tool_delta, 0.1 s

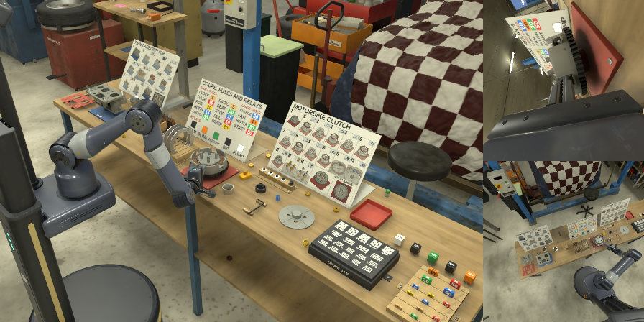R -155 1027 1522, 24 7 97, -3 100 -7, 2. Base. Camera 1099, 0 55 84, 100 0 0

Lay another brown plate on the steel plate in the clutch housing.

R500503500500500500498 B500500500
